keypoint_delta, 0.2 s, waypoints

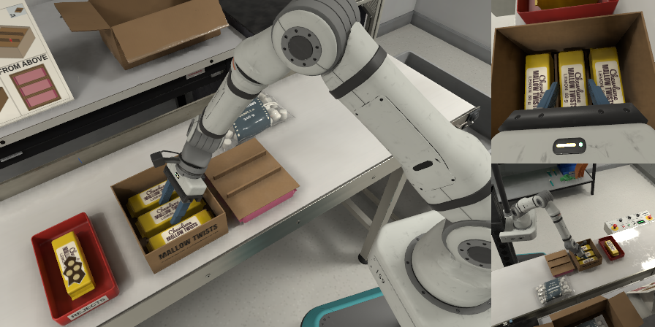R -220 746 509, -48 82 -31, -53 1 85, 57. Base. Camera 784, -4 75 66, 100 5 0

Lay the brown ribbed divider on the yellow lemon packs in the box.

R500480500504500492495501508 B500500500
